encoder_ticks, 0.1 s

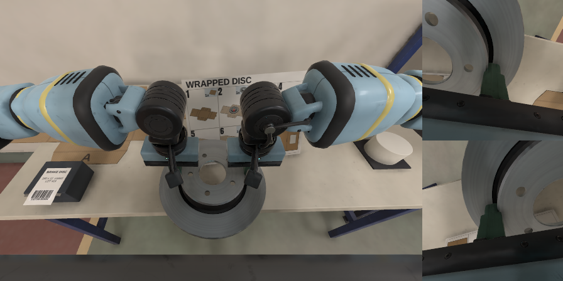R joints 119 30 -97 120 -87 87 -89, 387 -95 153, -1 -5 -100, 1 100 -5, 0. L joints 113 28 -90 120 90 -93 92, 388 87 155, -1 5 -100, -1 100 5, 0. Torso joints 432. Base. Head 0 50. Camera 180 0 537, 64 0 -77, 0 -100 0
3405,2384,949,3416,1056,3040,1031,0,3333,2371,1029,3408,3069,986,3093,0,432,0,0,2048,2048,2617

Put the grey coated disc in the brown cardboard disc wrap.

3411,2380,969,3422,1062,3022,1038,0,3338,2359,1049,3407,3078,1004,3103,0,433,-11,22,2061,2048,2617
